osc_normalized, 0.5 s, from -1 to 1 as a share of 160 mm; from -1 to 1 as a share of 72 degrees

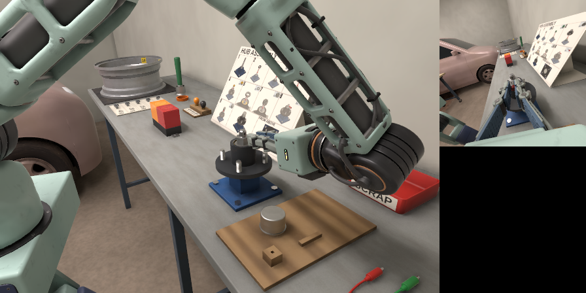R 480 121 160, -25 93 -26, 96 26 1, 11. Camera 301 -425 415, 16 89 -42, 98 -20 -6

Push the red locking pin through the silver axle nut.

[-0.009, 0.055, 0.009, 0.000, 0.000, 0.000, 0.89]
